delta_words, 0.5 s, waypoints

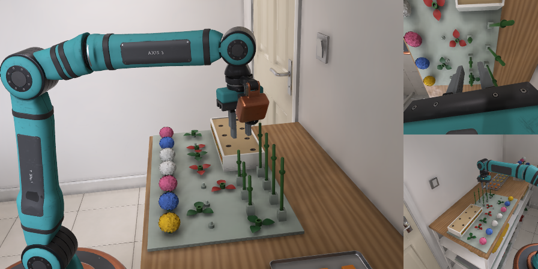R 77 403 959, 0 100 0, 96 0 29, 30. Camera 595, -3 39 92, 100 7 0

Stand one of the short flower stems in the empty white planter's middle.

R right 4 down 45 near 35 cw 11
